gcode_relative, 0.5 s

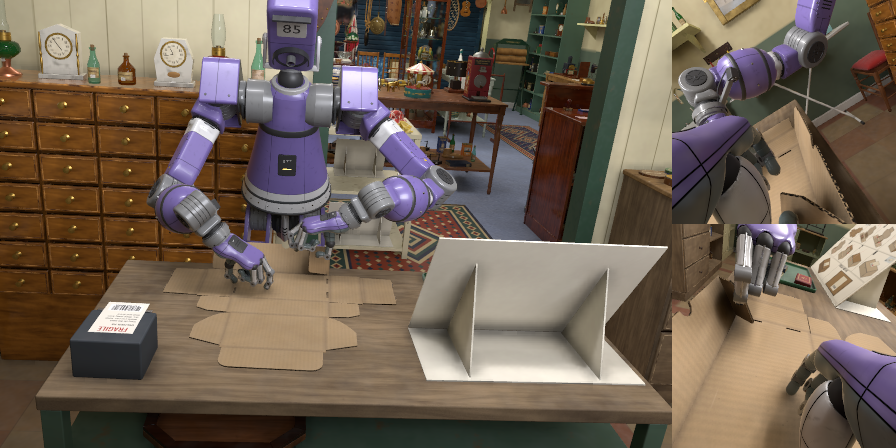R 476 -68 13, -25 9 -96, 31 95 1, 43, tips 16 7 119, 15 87 120, 6 43 74, -10 40 66. L 407 60 59, -6 -28 -96, -3 96 -28, 25, tips 16 -19 106, 16 -74 108, 6 -44 75, -10 -40 66. Base. Camera 1776 22 630, -94 7 -33, 5 100 7

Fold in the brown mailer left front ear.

T1 G91 G1 X0.0 Y0.0 Z0.0 A0.0 B0.0 C0.0 S39.1
T1 M100 (thumb) 1.0 0.0 0.9
T2 G91 G1 X5.3 Y62.9 Z17.2 A4.3 B-3.5 C4.2 S24.4
